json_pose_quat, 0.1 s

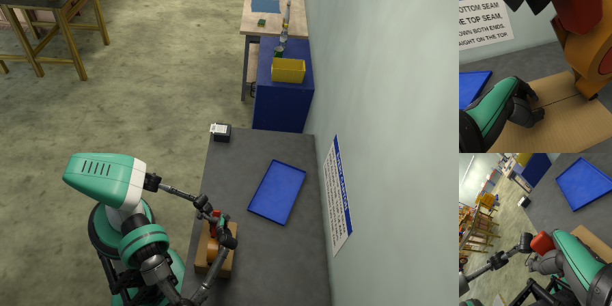R 335 -132 1112, -47 84 -27, 84 33 -43, 0, tips 18 38 124, 20 36 75, 5 34 74, -8 28 72, -23 26 71. L 374 -184 906, -30 -40 -86, -78 63 -2, 9, tips 19 -30 123, 17 -65 124, 6 -44 72, -10 -40 65, -22 -40 58. Base. Camera 2 -822 2457, 36 54 -76, 86 -52 3
{"right": {"position": [0.335, -0.132, 1.112], "rotation": [0.579, -0.549, -0.576, -0.179], "gripper": 0.000, "thumb": [0.018, 0.038, 0.124], "index": [0.020, 0.036, 0.075], "middle": [0.005, 0.034, 0.074], "ring": [-0.008, 0.028, 0.072], "little": [-0.023, 0.026, 0.071]}, "left": {"position": [0.374, -0.184, 0.906], "rotation": [0.231, 0.412, -0.873, 0.121], "gripper": 0.009, "thumb": [0.019, -0.030, 0.123], "index": [0.017, -0.065, 0.124], "middle": [0.006, -0.044, 0.072], "ring": [-0.010, -0.040, 0.065], "little": [-0.022, -0.040, 0.058]}, "base": [0.000, 0.000, 0.000]}

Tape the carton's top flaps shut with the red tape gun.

{"right": {"position": [0.353, -0.112, 1.108], "rotation": [0.581, -0.546, -0.575, -0.183], "thumb": [0.018, 0.059, 0.118], "index": [0.020, 0.035, 0.070], "middle": [0.005, 0.033, 0.070], "ring": [-0.008, 0.029, 0.066], "little": [-0.024, 0.023, 0.061]}, "left": {"position": [0.374, -0.183, 0.896], "rotation": [0.230, 0.414, -0.874, 0.114], "gripper": 0.020, "thumb": [0.015, -0.022, 0.124], "index": [0.015, -0.071, 0.125], "little": [-0.021, -0.040, 0.057]}, "base": [0.000, 0.000, -0.001]}
